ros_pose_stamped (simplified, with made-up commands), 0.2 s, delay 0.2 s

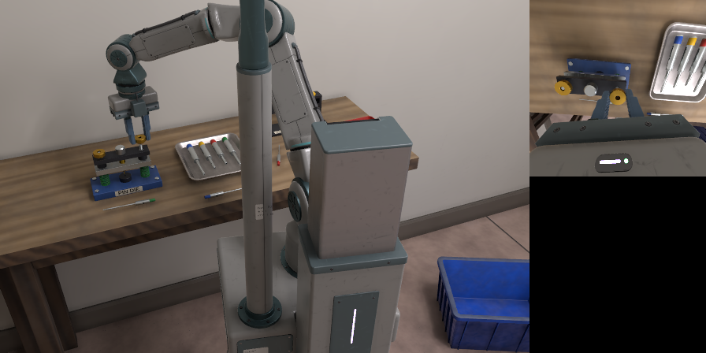R 407 388 137, 0 -1 -100, 38 -93 0, 29. Base. Camera -820 242 808, 82 -12 -56, -15 -99 -1
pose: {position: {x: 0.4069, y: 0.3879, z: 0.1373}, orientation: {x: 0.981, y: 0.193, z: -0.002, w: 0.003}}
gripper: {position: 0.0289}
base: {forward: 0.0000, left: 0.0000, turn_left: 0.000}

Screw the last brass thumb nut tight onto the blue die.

pose: {position: {x: 0.4061, y: 0.3879, z: 0.1228}, orientation: {x: 0.982, y: 0.191, z: -0.002, w: 0.003}}
gripper: {position: 0.0189}
